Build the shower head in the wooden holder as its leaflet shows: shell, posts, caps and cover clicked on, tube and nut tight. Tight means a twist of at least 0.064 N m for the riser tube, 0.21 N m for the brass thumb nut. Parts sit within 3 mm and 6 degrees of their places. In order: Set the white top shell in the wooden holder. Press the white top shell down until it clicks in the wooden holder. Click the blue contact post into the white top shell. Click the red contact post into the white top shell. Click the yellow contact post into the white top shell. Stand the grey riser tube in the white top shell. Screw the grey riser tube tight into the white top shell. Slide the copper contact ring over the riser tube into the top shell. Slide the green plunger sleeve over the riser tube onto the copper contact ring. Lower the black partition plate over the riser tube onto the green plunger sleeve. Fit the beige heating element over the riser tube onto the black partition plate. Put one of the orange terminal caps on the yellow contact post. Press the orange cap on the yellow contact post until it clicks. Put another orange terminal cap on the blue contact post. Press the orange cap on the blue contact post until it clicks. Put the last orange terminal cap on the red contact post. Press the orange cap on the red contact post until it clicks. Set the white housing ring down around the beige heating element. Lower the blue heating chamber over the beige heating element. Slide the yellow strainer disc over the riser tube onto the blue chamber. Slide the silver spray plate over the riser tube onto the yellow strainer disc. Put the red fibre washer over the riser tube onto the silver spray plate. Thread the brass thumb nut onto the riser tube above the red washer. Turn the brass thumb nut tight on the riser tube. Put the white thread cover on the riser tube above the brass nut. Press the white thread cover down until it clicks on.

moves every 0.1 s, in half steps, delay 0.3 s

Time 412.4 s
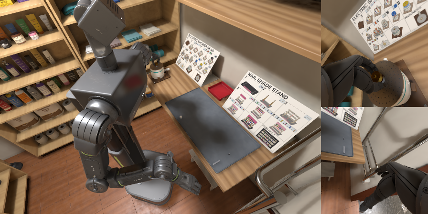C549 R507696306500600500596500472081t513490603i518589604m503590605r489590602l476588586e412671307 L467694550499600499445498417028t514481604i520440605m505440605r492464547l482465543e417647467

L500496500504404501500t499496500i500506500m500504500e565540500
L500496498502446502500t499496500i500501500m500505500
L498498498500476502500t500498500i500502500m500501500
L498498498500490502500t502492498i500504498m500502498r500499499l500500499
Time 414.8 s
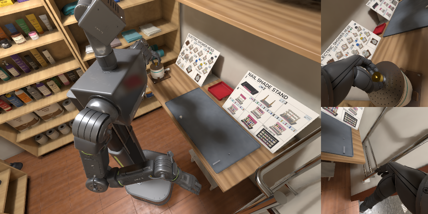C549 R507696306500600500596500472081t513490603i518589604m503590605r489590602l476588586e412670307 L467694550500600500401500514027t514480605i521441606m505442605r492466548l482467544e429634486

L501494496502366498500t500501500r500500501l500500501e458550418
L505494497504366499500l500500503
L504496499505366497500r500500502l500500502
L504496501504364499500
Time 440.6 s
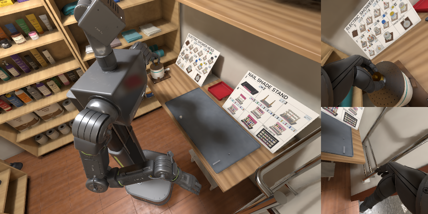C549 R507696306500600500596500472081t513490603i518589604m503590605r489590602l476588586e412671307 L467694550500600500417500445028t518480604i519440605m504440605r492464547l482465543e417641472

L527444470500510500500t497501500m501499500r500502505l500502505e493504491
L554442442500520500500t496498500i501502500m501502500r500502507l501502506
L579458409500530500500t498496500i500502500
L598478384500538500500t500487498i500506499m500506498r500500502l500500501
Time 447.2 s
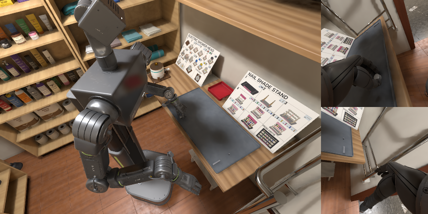C549 R507696306500600500596500472081t513490603i518589604m503590605r489590602l476588586e412671307 L509725425500600500421500562012t513472605i520448605m505448605r492466551l482467546e423658457

L509426595500450500500t501492498m500505498r499499499e468472509
L507432610500442500500i499504499r499500499l500499499e469468515
L505438620500440500500r500500498e471468514
L500444626502438498500e475474506
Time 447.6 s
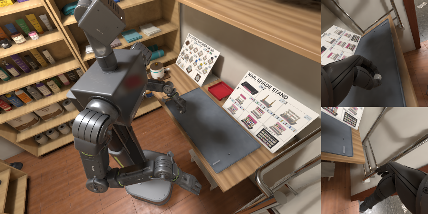C549 R507696306500600500596500472081t513490603i518589604m503590605r489590602l476588586e412671307 L510714434500600500413500549012t513472605i520448605m505448605r492465550l482466545e419654458

L497446631502438498500e477484494
L490450636502438498500
L483452641502438500500
L475454646502438500500
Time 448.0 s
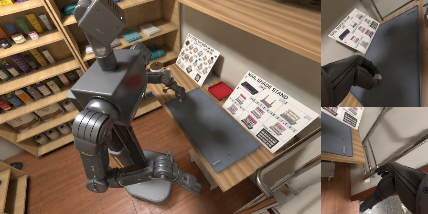C549 R507696306500600500596500472081t513490603i518589604m503590605r489590602l476588586e412671307 L511704454500600500401500517012t513472605i520448605m506448605r492465548l482465544e414650460

L468454651502438500500
L461456656502440500500e498498498
L453458656502444500500e502500500
L443462653502448500500
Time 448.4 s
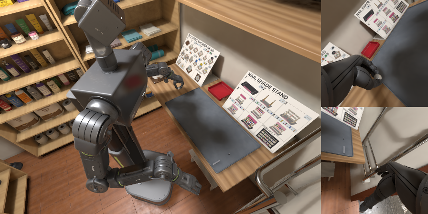C549 R507696306500600500596500472081t513490603i518589604m503590605r489590602l476588586e412671307 L509696474500600500401500486012t513472605i520448605m506448605r492465548l482465544e412648459

L433466649502452500500
L424468648502458500500
L416470645502462500500
L408474641502468500500e501488518
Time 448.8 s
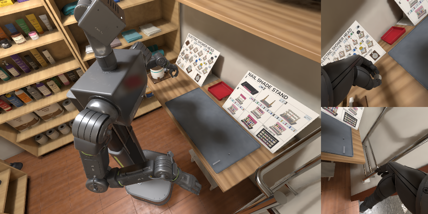C549 R507696306500600500596500472081t513490603i518589604m503590605r489590602l476588586e412671307 L501689500500600500411500455012t513472605i520448605m506448605r492465548l482465544e412647460

L403480636502472500500e515508510
L398486628502478500500e528524504
L400496616502484500500e524514512
L412508593502490500500
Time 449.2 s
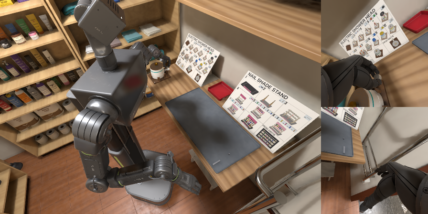C549 R507696306500600500596500472081t513490603i518589604m503590605r489590602l476588586e412671307 L488685524500600500423500436012t513472605i520448605m506448605r492465548l482465544e411643464

L430516570502492500500
L455520543
L474522522
hold
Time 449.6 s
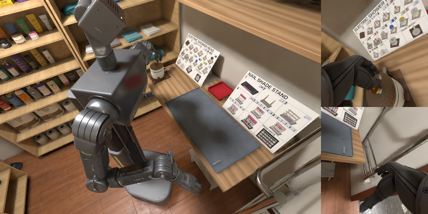C549 R507696306500600500596500472081t513490603i518589604m503590605r489590602l476588586e412671307 L472683544500600500430500429012t513472605i520448605m506448605r492465548l482465544e415645466

L496508501
hold
hold
L500500498502500500500
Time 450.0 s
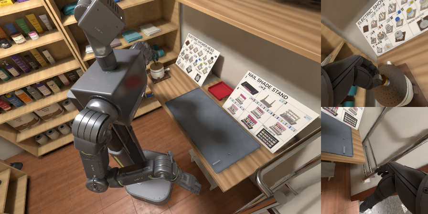C549 R507696306500600500596500472081t513490603i518589604m503590605r489590602l476588586e412671307 L466687550500600500431500427012t513472605i520448605m506448605r492465548l482465544e416645468

Lt499492498
hold
L500498498
hold
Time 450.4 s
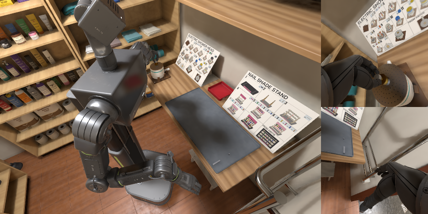C549 R507696306500600500596500472081t513490603i518589604m503590605r489590602l476588586e412671307 L466687550500600501431501427012t513472605i520448605m506448605r492465548l482465544e416645468

hold
hold
Lt501491498
L501496496
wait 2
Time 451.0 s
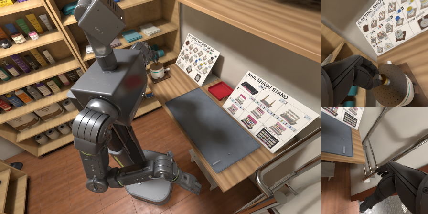C549 R507696306500600500596500472081t513490603i518589604m503590605r489590602l476588586e412671307 L466687550500600501431501427012t512473605i520448605m506448605r492465548l482465544e416645467

hold
L503504496
L505508497502500502500
L503512496
L503512496
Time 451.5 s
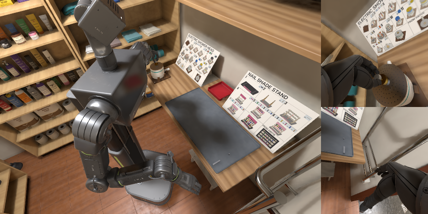C549 R507696306500600500596500472081t513490603i518589604m503590605r489590602l476588586e412671307 L466687550500600501431501427012t512472605i520448605m506448605r492465548l482465544e416645467

L500510498
hold
L500502498
hold
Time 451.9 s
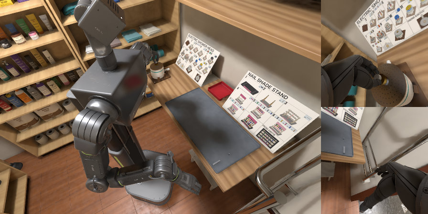C549 R507696306500600500596500472081t513490603i518589604m503590605r489590602l476588586e412671307 L466689550499600502431501427012t512472605i520448605m506448605r492465548l482465544e416646467

hold
hold
hold
hold
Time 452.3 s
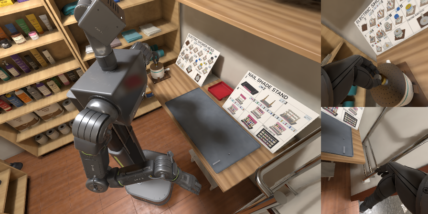C549 R507696306500600500596500472081t513490603i518589604m503590605r489590602l476588586e412671307 L466690550499600502431501427012t512472605i520448605m506448605r492465548l482465544e417646467

Lt501496499i500502500m500502500
Lt500499500i500501500m500501500
Lt500501500i500499500m500499500
Lt500502500i500498500m500498500
Lt500502500i500497500
Lt500503500i500497500m500497500
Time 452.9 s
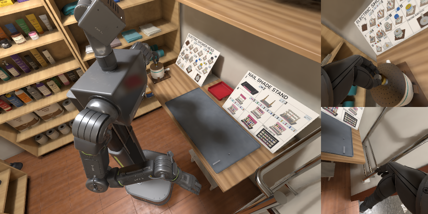C549 R507696306500600500596500472081t513490603i518589604m503590605r489590602l476588586e412671307 L466690550499600502431501427013t513473605i520448606m506447606r492465548l482465544e417646467

Lt500503500m500497500
Lt500503499m500498499r500500502l500500501
Lm500501499r500501504l500501503
Lt500500499i500501500r500501503
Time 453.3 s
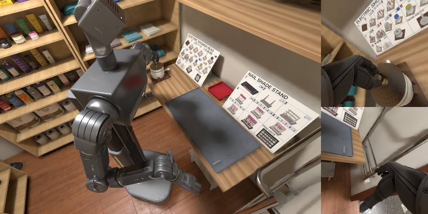C549 R507696306500600500596500472081t513490603i518589604m503590605r489590602l476588586e412671307 L467690550499600502431501427018t512475605i520445606m506445606r492465548l482465544e416646467

L500494498l500500502
L500488498498500500500r500500502l500500501
L502482500l500500501
L502480500496500497500l500500501
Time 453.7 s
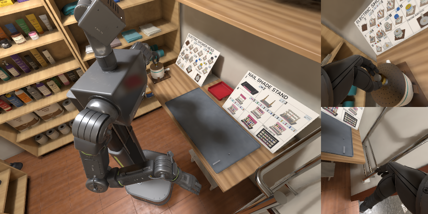C549 R507696306500600500596500472081t513490603i518589604m503590605r489590602l476588586e412671307 L466690550499600502431501427021t512477604i520444606m506444605r492466552l482466547e416646467

L502482498r500500502l500500501
hold
Lr500500502l501501502
hold
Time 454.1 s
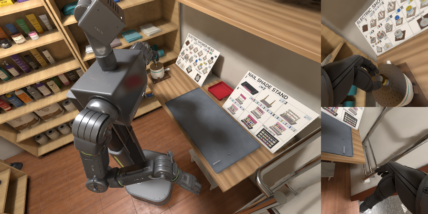C549 R507696306500600500596500472081t513490603i518589604m503590605r489590602l476588586e412671307 L467687550500600500431500427020t512477604i520445606m506444605r492466553l482466548e416645468

Lt500496500i500506499m500504500
hold
Lt500496500i500506500m500504500
Lt500496500i500504500m500505500
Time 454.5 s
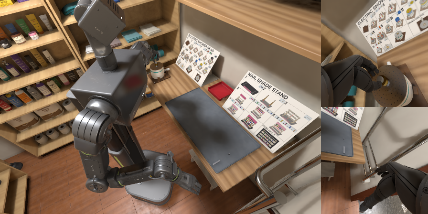C549 R507696306500600500596500472081t513490603i518589604m503590605r489590602l476588586e412671307 L467686550500600500431500427020t512477604i520445606m506445605r492466555l482467550e416645468

Li500504500
Lt500496500i500505500m500505500
Lt500496500i500505500m500505500
Lt500496500m500505500
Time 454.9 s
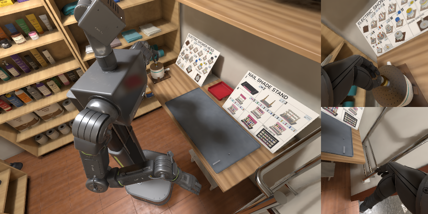C549 R507696306500600500596500472081t513490603i518589604m503590605r489590602l476588586e412671307 L467686550500600500431500427008t513472604i520452605m506451605r492466556l482467550e416645468

Lt500496500m500504500
Lt500496500
L500502498t500498500m500501500
L500512498t500495498i499503499m499503498r500500499l500500499
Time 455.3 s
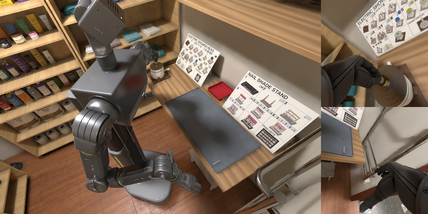C549 R507696306500600500596500472081t513490603i518589604m503590605r489590602l476588586e412671307 L467686550500600500431500427000t513467604i520457605m506456605r492466556l482467550e416645468

L500518498t501490496i498506498m499506497r500500497l500500498
L500522498
L498522498t501495498i499503499m500503500l501500498
Lt501494498i499503499m500502500r500500498l500500498
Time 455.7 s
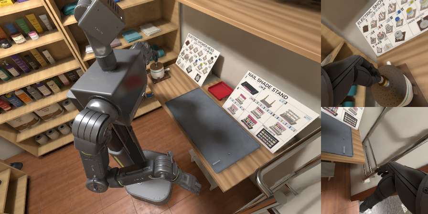C549 R507696306500600500596500472081t513490603i518589604m503590605r489590602l476588586e412671307 L467687550500600500431500427000t513465604i520458605m505458604r492466555l482467550e416645468

Lr500500498
Ll500499499
L500510500l500499499
L500494500
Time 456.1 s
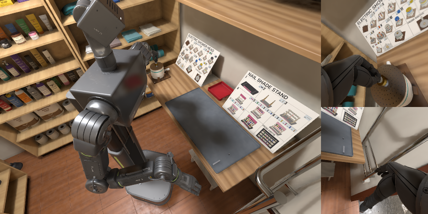C549 R507696305500600500596500472081t513490603i518589604m503590605r489590602l476588586e412671307 L467688549501600501431501427000t513465604i520459605m505461603r492466552l482467547e417646468

L500486502t501495498i499502499m500499501
L500488500t500502499i500496500m500493501r500500502l500500501
Lt500509500i501489500m500487501r500500504l500501503
Lt500511501i501489500m500486501l500501503
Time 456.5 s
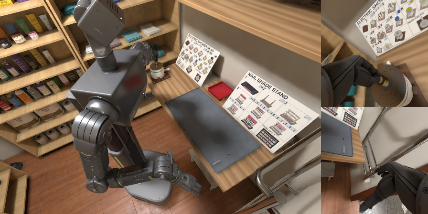C549 R507696306500600500596500472081t513490603i518589604m503590605r489590602l476588586e412671307 L467687550500600500431500427000t513465604i520459605m505461604r492466551l482466546e417645468

Li500489500
Ll500500501
Lt500502500l500500501
Lr500500501
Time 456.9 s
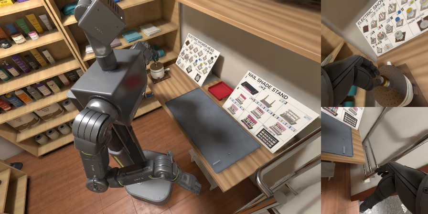C549 R507696306500600500596500472081t513490603i518589604m503590605r489590602l476588586e412671307 L467686550500600500431500427013t513474604i521449605m505447605r492466555l482467549e416645468

L500502498
L500510498
L500518498
L500524498
L498522498
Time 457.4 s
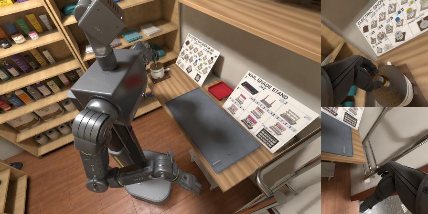C549 R507696306500600500596500472081t513490603i518589604m503590605r489590602l476588586e412671307 L467687550500600500431500427020t513477604i520444605m505444605r492466556l482467550e416645468

hold
L500504498
hold
Lt500495500i500504500m500505500
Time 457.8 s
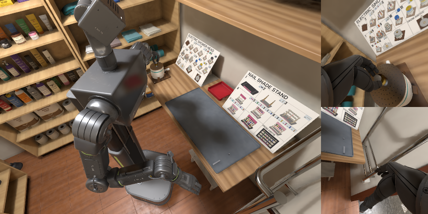C549 R507696306500600500596500472081t513490603i518589604m503590605r489590602l476588586e412671307 L467690550500600500431500427020t513477604i520444605m505444605r492466556l482467550e417646468

hold
Li500504500m500506500
Lt500501500i500505500m500501499
Lm500500499
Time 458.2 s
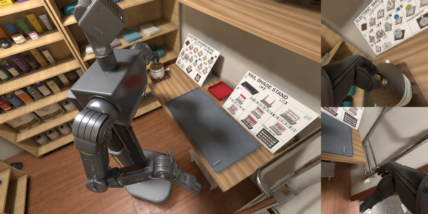C549 R507696306500600500596500472081t513490603i518589604m503590605r489590602l476588586e412671307 L467691550500600500431500427014t513474605i520447605m505447606r492466556l482467550e417646468

Li500505500
Lt500494499i499501499m500504499
Lt501489497i499503498m500506498r500500498l501500498
Lt500492498i499502499
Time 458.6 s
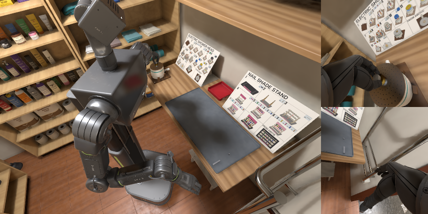C549 R507696306500600500596500472081t513490603i518589604m503590605r489590602l476588586e412671307 L467691550500600500431500427014t513475605i520451606m505447605r492466556l482467550e417646468

Lt500492498i499503499r500500497
L500496498t500491498i499504499m500506498l500500498
L500492498t500490497i499505498r500500498
L500490498r500500498l500500498
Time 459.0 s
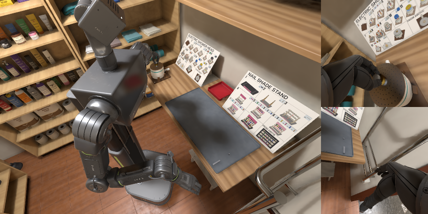C549 R507696306500600500596500472081t513490603i518589604m503590605r489590602l476588586e412671307 L467691550500600500431500427011t513473604i520450605m505448605r492466554l482467548e417646468

Lm499507497r500500498l501499498
Li500504499r499500498
hold
Lr500500498l500500498
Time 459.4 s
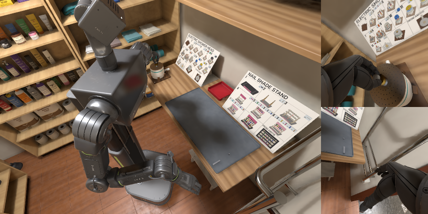C549 R507696306500600500596500472081t513490603i518589604m503590605r489590602l476588586e412671307 L467690550500600500431500427010t513473604i519451605m506448606r492466551l482467546e417646468

hold
L500496498
L500488498t500493498i499502499m500505498r500499499l500499499
L498480498t500494498
L498486498l500499500
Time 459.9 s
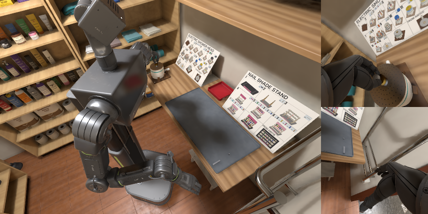C549 R507696306500600500596500472081t513490603i518589604m503590605r489590602l476588586e412671307 L467690550500600500431500427010t513473604i520451605m505449605r492466549l482466544e417646468

L496498497t500494498i500501499m500504498r499499500l500500501
Li500501500
Lt499495499r500500501
Ll500500501
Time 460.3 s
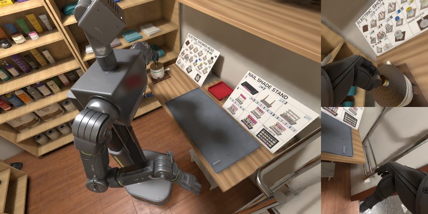C549 R507696306500600500596500472081t513490603i518589604m503590605r489590602l476588586e412671307 L467687550500600500431500427011t513473604i520451605m505449605r492465548l482465543e416645468

hold
Lr500500501
hold
hold
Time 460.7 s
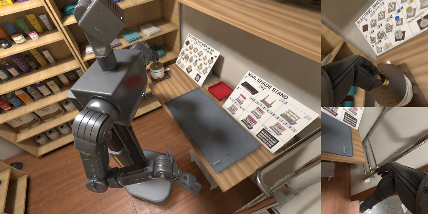C549 R507696306500600500596500472081t513490603i518589604m503590605r489590602l476588586e412671307 L466688550500600500431500427011t513474604i520451605m505449605r492465549l482465544e416645468

L502504498502500500500l501501501
L505508497504500501500
L505512497
L503512496
hold
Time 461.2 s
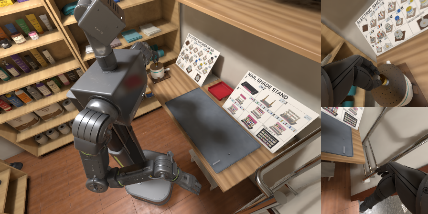C549 R507696306500600500596500472081t513490603i518589604m503590605r489590602l476588586e412671307 L467689550500600500431500427011t512474604i520451605m505449605r492465550l482466545e416645468

L500504498
hold
hold
Lt500493498
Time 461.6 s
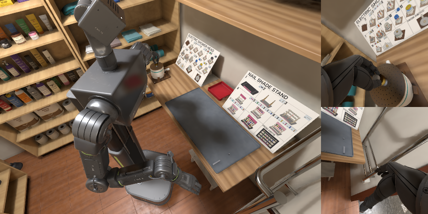C549 R507696306500600500596500472081t513490603i518589604m503590605r489590602l476588586e412671307 L467690550500600502431501427011t512473604i520451605m505449605r492465550l482466545e417646467

Lt500495499i500501500
hold
hold
hold
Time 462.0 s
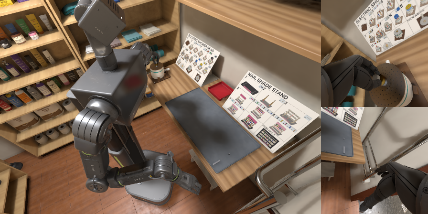C549 R507696306500600500596500472081t513490603i518589604m503590605r489590602l476588586e412671307 L467691550500600502431501427011t512473604i520451605m505448605r492465550l482466545e417646467

hold
Lt500498499m500502499
Lt500499500i500499500m500500501
Lt500501500m500499500
Lt500502500i500498500m500498500
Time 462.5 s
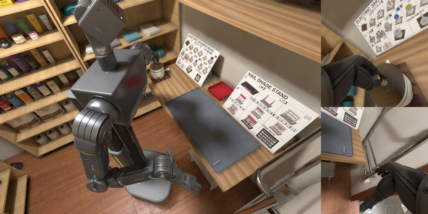C549 R507696306500600500596500472081t513490603i518589604m503590605r489590602l476588586e412671307 L467691550500600502431501427011t513473605i520451605m505448605r492465550l482466545e417646467

Lt500502500i500497500m500498499
Lt500503500i500497500m500497500
Lt500502500i500496500m500498500r500500501l500500501
Lm500499500r500501502l500501503
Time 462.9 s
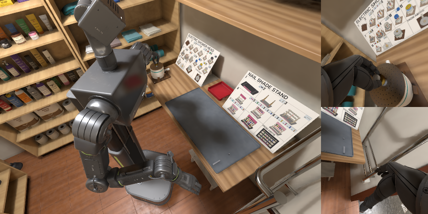C549 R507696306500600500596500472081t513490603i518589604m503590605r489590602l476588586e412671307 L467691550500600502431501427016t512475605i520449605m505446605r492465550l482466545e417646467

L500494498r500502503l500501503
L500486500l500501503
L500478500498500500500r500500502
L498474502r500500502
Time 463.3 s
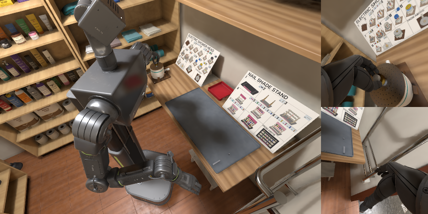C549 R507696306500600500596500472081t513490603i518589604m503590605r489590602l476588586e412671307 L467691550500600502431501427020t512477605i520445605m505444605r492466551l482467547e417646467

L498478500498502502500
Lr500500501
Lr500499501l500500501
L500496498500500500500
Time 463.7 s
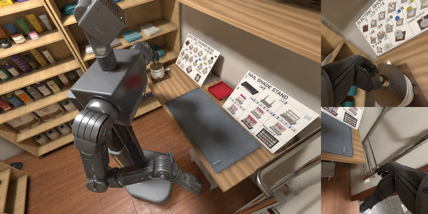C549 R507696306500600500596500472081t513490603i518589604m503590605r489590602l476588586e412671307 L467687550500600501431501427020t512477605i520445605m505444605r492467554l482468549e416645468

Lt500495500i500505500m501505500
hold
Lt500495500i500506500m500505500
Lt500495500i500506500m500505500
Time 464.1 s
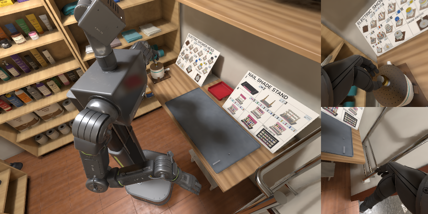C549 R507696306500600500596500472081t513490603i518589604m503590605r489590602l476588586e412671307 L467686550499600500431500428020t512477605i520445605m505444605r492466555l482468550e416644468

Lt500495500i500506500m500505500
Lt500495500i500506500m500505500
Lt500495500i500505500m500505500
Lt500495500m500505500
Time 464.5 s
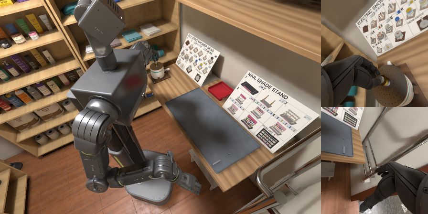C549 R507696306500600500596500472081t513490603i518589604m503590605r489590602l476588586e412671307 L467686550499600500431500428006t513471605i520452606m505451605r492466555l482468550e416644468

L500504498t500495499i499504499m500502499l500500499
L500514498t501490497i498505498m499505498r500500498l500499498
L500520498t501493498i499503499m499504499l501500498
L500524498t501496498m500503499r500500497l501500498
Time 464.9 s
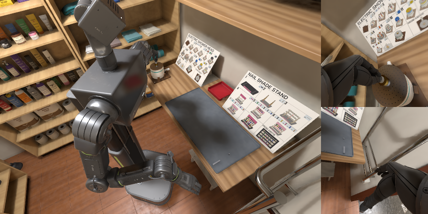C549 R507696306500600500596500472081t513490603i518589604m503590605r489590602l476588586e412671307 L467686550499600500431500428000t513466605i521457606m506457606r492466555l482468550e416644468

L498526498t501492497i499506498m500503499l500499498
L500524500l500499499
Lr500499499l500499499
hold
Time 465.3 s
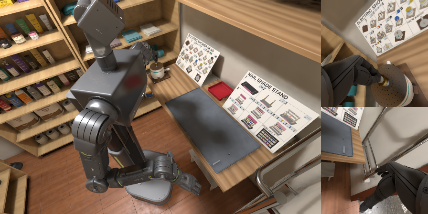C549 R507696306500600500596500472081t513490603i518589604m503590605r489590602l476588586e412670307 L467688550500600501431501428000t512465604i520459605m505459604r492466553l482467547e417645468

L500512502
L500496502
L500488502t501494498i499502499m500501500
L500486500t501501499i500495501m500494501r500501501l500500501
Lt500509500i500488502m500488501r500501503
